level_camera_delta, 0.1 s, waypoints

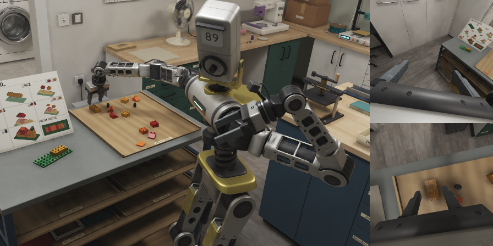R -403 917 1895, -22 94 24, 74 0 67, 53. L 131 531 955, -85 52 0, 8 13 99, 110. Base. Camera 985, 3 47 88, 100 -7 0

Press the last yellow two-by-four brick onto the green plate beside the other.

R500518500500500500501 L500500501 B500500500
